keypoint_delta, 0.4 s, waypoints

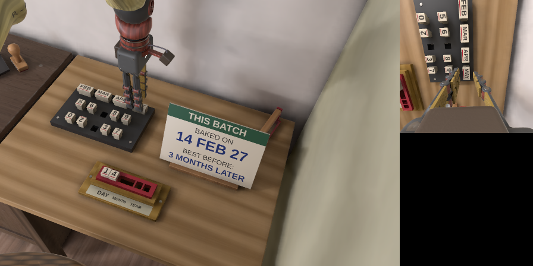R -101 716 658, 0 100 -1, 33 1 95, 36. Camera 785, 7 79 61, 100 -8 0

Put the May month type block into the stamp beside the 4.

R501523500
